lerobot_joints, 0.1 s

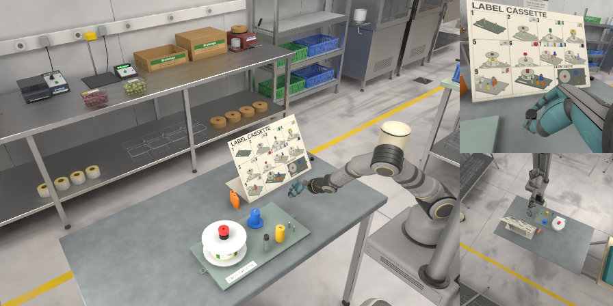R joints -57 44 -38 115 0 -20 88, 555 191 56, 37 54 -75, 83 -56 0, 7, tips 13 25 104, 13 53 105, 6 37 56. Torso joints 581. Base. Camera -258 1069 1062, 69 -47 -55, -59 -81 -4
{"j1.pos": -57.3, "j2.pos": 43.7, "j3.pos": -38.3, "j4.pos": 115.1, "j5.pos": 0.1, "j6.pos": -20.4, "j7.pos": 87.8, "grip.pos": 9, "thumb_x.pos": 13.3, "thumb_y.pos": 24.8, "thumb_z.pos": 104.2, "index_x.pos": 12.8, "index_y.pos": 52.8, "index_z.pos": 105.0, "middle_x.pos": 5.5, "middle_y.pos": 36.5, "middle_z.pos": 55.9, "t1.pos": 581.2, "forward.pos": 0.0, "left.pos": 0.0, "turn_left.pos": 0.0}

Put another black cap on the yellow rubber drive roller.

{"j1.pos": -62.5, "j2.pos": 41.0, "j3.pos": -39.7, "j4.pos": 117.4, "j5.pos": 0.8, "j6.pos": -19.7, "j7.pos": 86.5, "grip.pos": 0, "thumb_x.pos": 13.3, "thumb_y.pos": 30.3, "thumb_z.pos": 102.5, "index_x.pos": 13.6, "index_y.pos": 48.1, "index_z.pos": 103.8, "middle_x.pos": 5.5, "middle_y.pos": 36.5, "middle_z.pos": 55.8, "t1.pos": 581.0, "forward.pos": 0.0, "left.pos": 0.2, "turn_left.pos": 0.0}
